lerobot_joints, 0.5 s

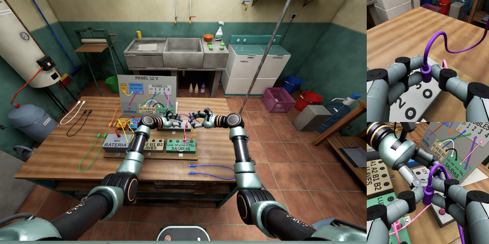R joints 21 -1 83 57 -70 19, 638 -44 206, 46 80 -39, 89 -44 13, 5, tips 0 -12 145, 12 9 146, -12 11 147. L joints 31 -5 58 53 -53 16, 706 25 133, 56 -70 -44, -80 -60 -5, 6, tips 0 11 145, 12 -11 146, -12 -13 146. Torso joints 836. Base. Head 0 48. Camera 134 0 746, 67 0 -74, 0 -100 0
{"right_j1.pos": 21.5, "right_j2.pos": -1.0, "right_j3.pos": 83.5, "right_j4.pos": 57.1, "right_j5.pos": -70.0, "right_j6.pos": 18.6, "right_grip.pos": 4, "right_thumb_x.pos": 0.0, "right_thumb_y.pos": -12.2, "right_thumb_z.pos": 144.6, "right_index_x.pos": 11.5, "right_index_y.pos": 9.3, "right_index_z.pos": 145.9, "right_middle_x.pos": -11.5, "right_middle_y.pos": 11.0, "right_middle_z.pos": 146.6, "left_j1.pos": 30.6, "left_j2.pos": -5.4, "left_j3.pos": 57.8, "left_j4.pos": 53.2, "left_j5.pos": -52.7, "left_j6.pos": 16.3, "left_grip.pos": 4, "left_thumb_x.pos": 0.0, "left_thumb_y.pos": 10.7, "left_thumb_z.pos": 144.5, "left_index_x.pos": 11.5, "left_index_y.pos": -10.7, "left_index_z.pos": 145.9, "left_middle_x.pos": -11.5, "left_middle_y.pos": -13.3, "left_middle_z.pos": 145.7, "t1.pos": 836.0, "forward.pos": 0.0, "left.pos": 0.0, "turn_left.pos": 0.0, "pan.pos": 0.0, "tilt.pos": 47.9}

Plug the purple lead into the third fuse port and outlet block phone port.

{"right_j1.pos": 21.7, "right_j2.pos": -1.0, "right_j3.pos": 83.2, "right_j4.pos": 57.1, "right_j5.pos": -70.0, "right_j6.pos": 18.6, "right_grip.pos": 0, "right_thumb_x.pos": 0.0, "right_thumb_y.pos": 5.2, "right_thumb_z.pos": 136.0, "right_index_x.pos": 11.5, "right_index_y.pos": -3.0, "right_index_z.pos": 140.4, "right_middle_x.pos": -11.5, "right_middle_y.pos": -4.7, "right_middle_z.pos": 139.8, "left_j1.pos": 30.6, "left_j2.pos": -5.4, "left_j3.pos": 57.8, "left_j4.pos": 53.2, "left_j5.pos": -52.8, "left_j6.pos": 16.4, "left_grip.pos": 0, "left_thumb_x.pos": 0.0, "left_thumb_y.pos": -5.2, "left_thumb_z.pos": 136.8, "left_index_x.pos": 11.5, "left_index_y.pos": 2.2, "left_index_z.pos": 139.9, "left_middle_x.pos": -11.5, "left_middle_y.pos": 1.4, "left_middle_z.pos": 139.0, "t1.pos": 836.0, "forward.pos": -0.1, "left.pos": 0.1, "turn_left.pos": 0.0, "pan.pos": 0.0, "tilt.pos": 47.9}
